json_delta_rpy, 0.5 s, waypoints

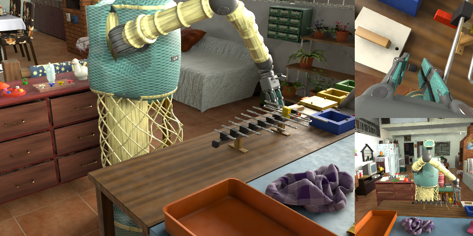R 689 168 58, 41 -9 -91, -24 -97 -1, 34. Base. Camera 1285 -1587 706, -52 77 -37, 83 56 0

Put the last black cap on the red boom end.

{"arm": {"position": {"x": -22.8, "y": 6.6, "z": 9.4}, "rotation": {"roll": -9.7, "pitch": -33.5, "yaw": 2.9}}}
